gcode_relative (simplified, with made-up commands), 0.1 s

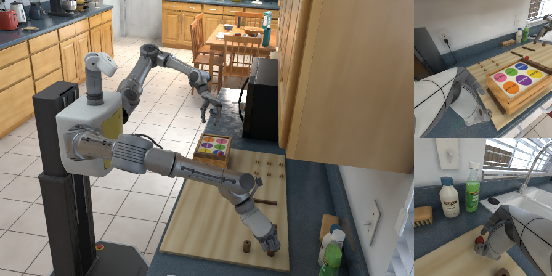R 801 -383 59, 35 24 -91, 58 -82 1, 12, tips 15 30 134, 16 71 135, 7 46 80, -11 43 71. L 480 327 139, -7 -41 -91, -99 17 0, 24, tips 14 -23 134, 16 -79 136, 7 -47 80, -11 -43 72. Base. Camera 706 -1369 907, -12 89 -45, 98 16 6

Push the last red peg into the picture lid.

T1 G91 G1 X0.0 Y0.0 Z0.0 A0.0 B0.0 C0.0 S6.6
